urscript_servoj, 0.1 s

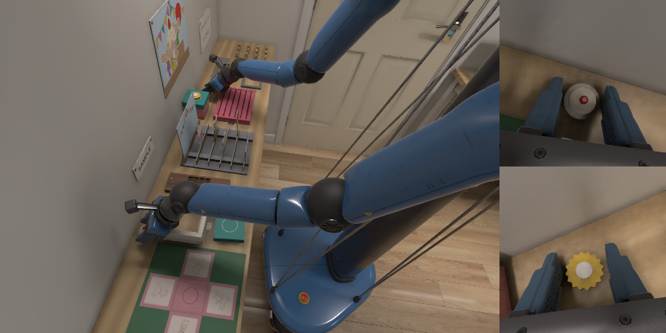R joints 46 17 54 32 -31 137, 524 -596 17, 66 -30 -69, -42 -91 0, 49. L joints -18 21 55 -14 -40 -157, 657 70 25, 60 -3 -80, -4 -100 0, 44. Torso joints 782. Base. Camera 434 403 724, -9 -62 -78, -100 6 7
servoj([0.8108, 0.2956, 0.9485, 0.5557, -0.5343, 2.3896]) # right
rq_move(121) # right
servoj([-0.3056, 0.3654, 0.9564, -0.2423, -0.7060, -2.7460]) # left
rq_move(137) # left
set_torso([0.782])
set_base([0.000, 0.000, 0.0000])

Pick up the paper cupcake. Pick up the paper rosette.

servoj([0.8096, 0.2986, 0.9415, 0.5562, -0.5299, 2.3882]) # right
servoj([-0.3066, 0.3684, 0.9498, -0.2431, -0.7027, -2.7441]) # left
set_base([0.000, 0.000, 0.0001])
